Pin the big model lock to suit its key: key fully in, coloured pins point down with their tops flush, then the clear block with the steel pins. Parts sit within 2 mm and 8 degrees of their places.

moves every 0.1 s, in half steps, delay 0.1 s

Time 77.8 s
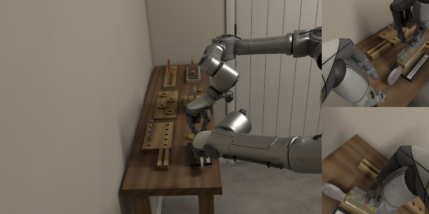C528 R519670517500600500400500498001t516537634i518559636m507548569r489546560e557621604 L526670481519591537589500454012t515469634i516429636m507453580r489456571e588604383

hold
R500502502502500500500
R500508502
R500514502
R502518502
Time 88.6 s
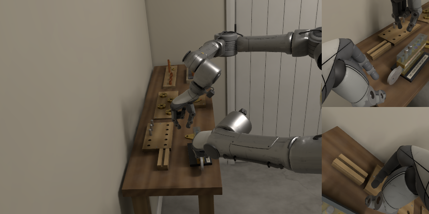C528 R501673537501600501400501501008t516534634i517568636m507547577r489543571e562621618 L526670481519591537589500454012t515469634i516429636m507453580r489456571e588604383

R416518577500506502500m500500502e506520511
R417518579498506502500m500500502e506522509
R415518580498506502500
R420526574
R430540564
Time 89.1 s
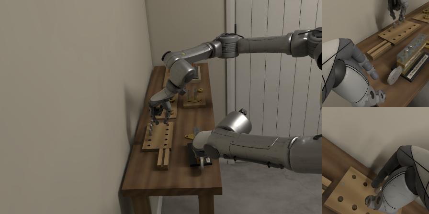C528 R481677555501600500400501506008t516533634i517568636m507547580r489543571e564625620 L526670481518591537589500454012t515469634i516429636m507453580r489456571e588604382

R451552547
R473556526
R492548510
R501536504
R502520502
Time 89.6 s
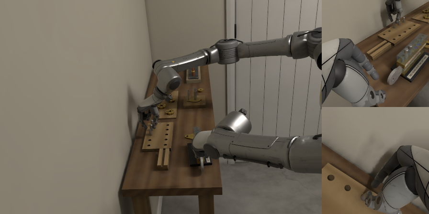C528 R469689565501600500400501506008t516533634i517568636m507547580r489543571e563631618 L526670481519591537589500454012t515469634i516429636m507453580r489456571e588604382

R502510500
hold
hold
hold
Rt500503500i500496500
Rt501505500i501495500
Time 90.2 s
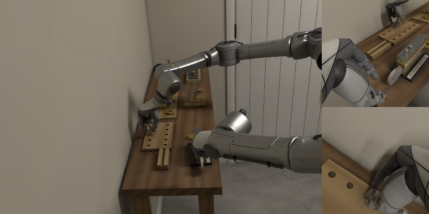C528 R469692565500600500400500506008t516533634i517568636m507547580r489543571e564633618 L526670481519591537589500454012t515469634i516429636m507453580r489456571e588604382

Ri501495500
Rt501504500i501495500
Rt500501500i500499500
Rt500505498i500495498m500500499r500500499
Rt501509497i501491497m500500497r500500497
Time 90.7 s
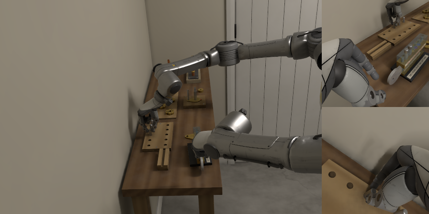C528 R469692565500600500400500506002t516537635i517563636m507547580r489543571e564633618 L526670481519591537589500454012t515469634i516429636m507453580r489456571e588604382

Rt501511496i502489496m500500496
R504492501t501511497r500500497
R504480501t501511497i502489496m500500497r500500497
R504460499t501511497m500500497r500500497
R508438498t501511496m500500497r500500497
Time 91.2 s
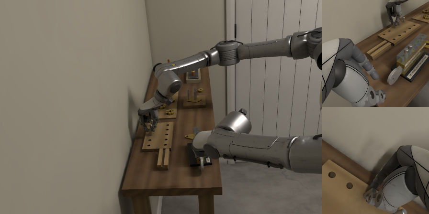C528 R469691565500600500400500506000t517539634i518562635m507547576r489543567e564632618 L526670481519591537589500454012t515469634i516429636m507453580r489456571e588604382

R523426485t501511496m500500497r500501497
R548426467500498500500t501511496m500500497r500501497
R569438449500494500500t501511497m500500497
R581456440t501511497m500500497r500501498e501482506
R588466434500494498500t501511497m500501497e500492502
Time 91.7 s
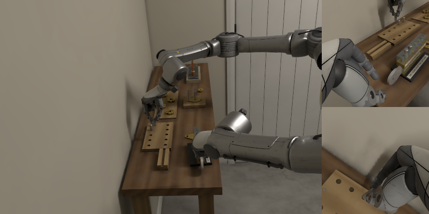C528 R479674557499600500400499504000t517539634i518562635m507547571r489544562e564622622 L526670481519591537589500454012t515469634i516429636m507453580r489456571e588604382

R590470434500494498500
R590472434500494498500t501511496r499502499
R592474431502494498500t501511496
R592478431502494498500t501511497
R590484432
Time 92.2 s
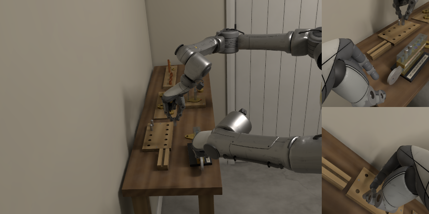C528 R499667542499600500400499500000t517539634i518562635m507548568r489547560e564619621 L526670481519591537589500454012t515469634i516429636m507453580r489456571e588604383

R581496440
R567506449
R546516466
R525520482
R511516496
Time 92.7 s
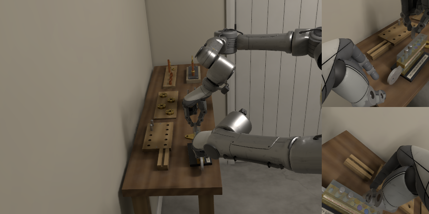C528 R517667527499600501400499498000t517539634i518562635m507548568r488547560e561618614 L526670481519591537589500454012t515469634i516429636m507453580r489456571e588604383

R506508501
hold
hold
hold
R503502503498500500500
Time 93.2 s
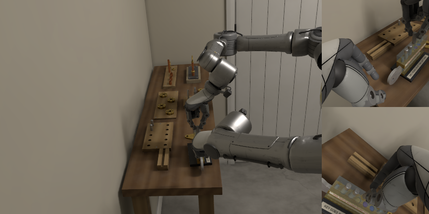C528 R519670527500600501400500498000t517539634i518562635m507548568r488547560e560619613 L526670481519591537589500454012t515469634i516429636m507453580r489456571e588604383

R503508503498500502500
R503514503e502522500
R502518502e500522502
R502520502
R502520502
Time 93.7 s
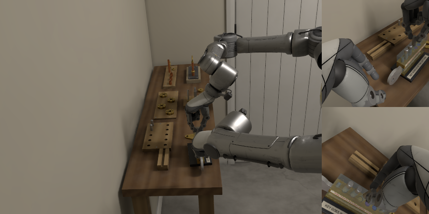C528 R519674527499600500400499498000t517539634i518562635m507548568r488547560e561622614 L526670481519591537589500454012t515469634i516429636m507453580r489456571e588604383

R502512502
R502510502
R502504502
hold
hold
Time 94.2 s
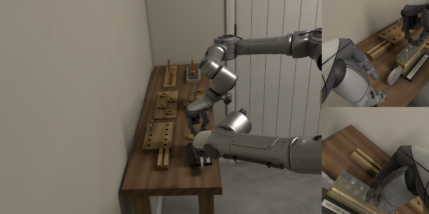C528 R519677527499600500400499498000t517539634i518562635m507548568r488547560e561624614 L526670481519591537589500454012t515469634i516429636m507453580r489456571e588605383

hold
Rt501506498i501495498
Rt500499500i500499500
Ri500501500
hold
Rt500499500i500501500
Ri500501500
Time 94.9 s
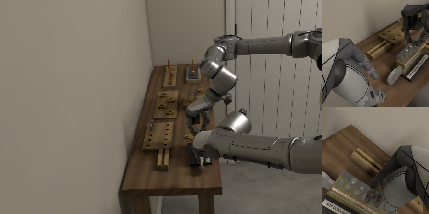C528 R519676527499600500400499498003t516537634i518564636m507548568r488547560e561624614 L526670481519591537589500454012t515469634i516429636m507453580r489456571e588605383

Rt499496500i499504500
Ri499503500
Ri499503500m500498504r500498505
Rm500499508r501497507
R503492503m500499508r501497507
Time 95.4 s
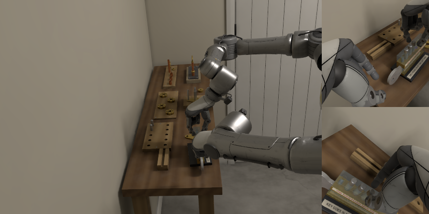C528 R519676527499600500400499498008t516533634i517567636m507547570r489546563e561624614 L526670481519591537589500454012t515469634i516429636m507453580r489456571e588605383

R503482503m500500503r500499506
R492472512m499500502
R475466528m499500502
R455474548r500500501
R438494566500502500500m500500502
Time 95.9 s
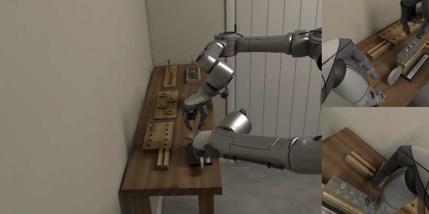C528 R515671530499600500400499498008t516533634i517568636m507547577r489544570e561621616 L526670481519591537589500454012t515469634i516429636m507453580r489456571e588605383

R428512575500504500500m500500502
R424516577500506500500m500501502
R426516577498506500500
R426514577498506500500
R428516577500506502500
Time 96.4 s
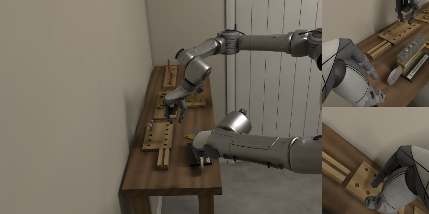C528 R496674549500600500400500502009t516533634i517568636m507547580r489544571e566621624 L526670481519591537589500454012t515469634i516429636m507453580r489456571e588605382

R426516577500506502500
R426516577500504502500
R426516577500504502500
R435526567
R446542554500502502500
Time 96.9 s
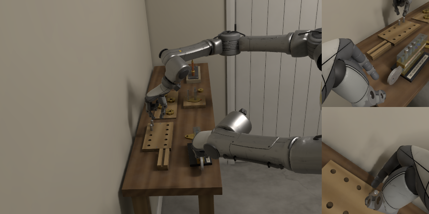C528 R476678569501600500400501506009t516533634i517568636m507547580r489544571e567624627 L526670481519591537589500454012t515469634i516429636m507453580r489456571e588605382

R465552538
R482552520
R495544507
R502530500
R504516499
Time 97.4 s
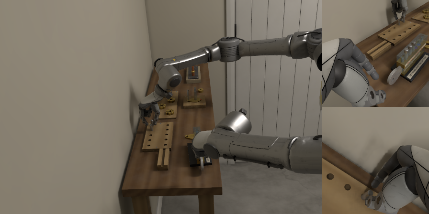C528 R469691576500600500400500507009t516533634i517568636m507547580r489544571e566630625 L526670481519591537589500454012t515469634i516429636m507453580r489456571e588605382

hold
hold
hold
Rt500504500i500496500
Rt501505500i500494500
Rt501505500i501494500
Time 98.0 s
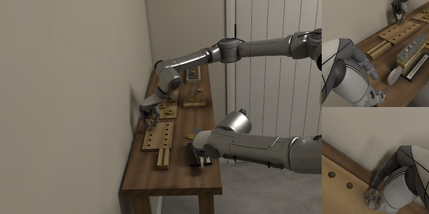C528 R470692575500600500400500507006t516535634i517566636m507547580r489544571e567631624 L526670481519591537589500454012t515469634i516429636m507453580r489456571e588605382

Rt501505500i501494500
Rt500501499i500498499
Rt501505498i501494498m500500499r500500499
Rt501510497i502490496m500500496r500500497
Rt501512496i502489496
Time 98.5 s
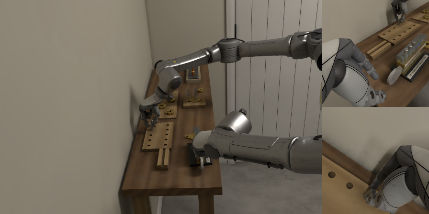C528 R470692575500600500400500507001t516537634i517562636m507548579r489544570e567631624 L526670481519591537589500454012t515469634i516429636m507453580r489456571e588605382

R502492502t501511497m500500497r500500497
R502482502t501511496i501489496m500500497r500500497e499502494
R506460499t501511497m500500497r500500497e497492497
R509438494t501511497m500500497r500501497
R524424480500498500500t501511497m500500497r500501497
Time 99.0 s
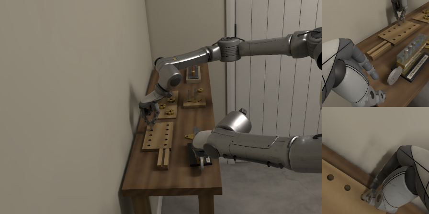C528 R470685575500600500400500507000t517538634i517561635m507548573r489544565e567629625 L526670481519591537589500454012t515469634i516429636m507453580r489456571e588604382

R549426459500496500500
R569440440500496500500t501511496m500500497r500501497
R582456431500494498500
R587466426500494498500t501511496m500500497r500501498
R586472424500494498500
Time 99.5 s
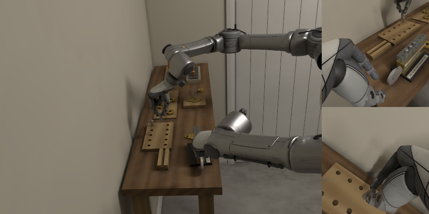C528 R484672562499600500400499503000t517538634i517561635m507548570r489546561e568622628 L526670481519591537589500454012t515469634i516429636m507453580r489456571e588604382

R586472424500494498500
R588474424500494498500
R588478424500496498500e484496475
R588484424500496498500
R582494431
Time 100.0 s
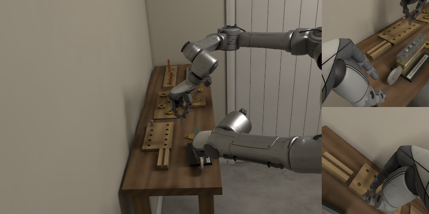C528 R506666543499600500400499499000t517538634i517561635m507548568r489546560e566618626 L526670481519591537589500454012t515469634i516429636m507453580r489456571e588604383

R568506443
R547516459
R524520480
R511516496
hold
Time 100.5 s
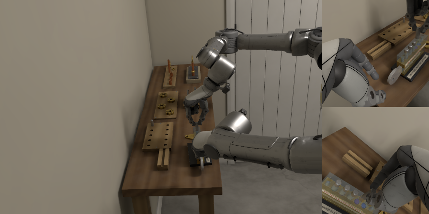C528 R518669532500600500400500498000t517538634i517561635m507548568r489546560e562618618 L526670481519591537589500454012t515469634i516429636m507453580r489456571e588604383

R502500502
hold
hold
R502504502500500502500
R504510501501500504500
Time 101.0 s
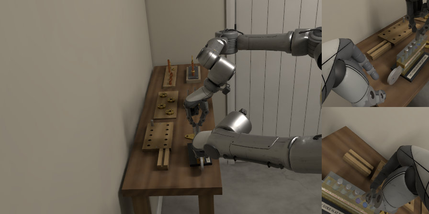C528 R518669532500600500400500498000t517538634i517561635m507548568r489546560e562619618 L526670481519591537589500454012t515469634i516429636m507453580r489456571e588604383

R505516503499500504500
R503518503
R503520503
R502520502
R502516500
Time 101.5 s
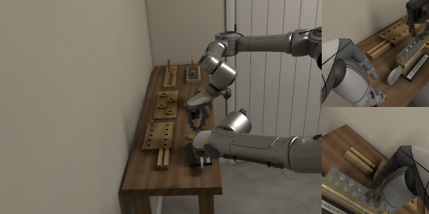C528 R519674532498600500400498498000t517538634i517561635m507548568r489546560e563621619 L526670481519591537589500454012t515469634i516429636m507453580r489456571e588604383

R502510502
R502504502
hold
hold
Rt501508498i502492497
Rt500503499i500497499
